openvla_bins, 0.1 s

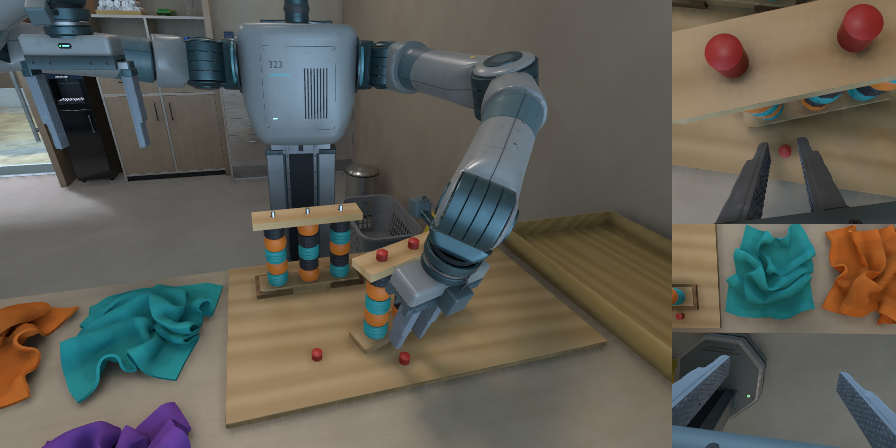R -416 -150 635, -1 87 49, -99 4 -10, 128. L 113 173 564, -15 72 68, 87 -23 43, 33. Base. Camera 495, 2 -87 -48

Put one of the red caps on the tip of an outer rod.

128 128 128 128 128 128 255 128 135 131 128 128 128 66 128 128 128
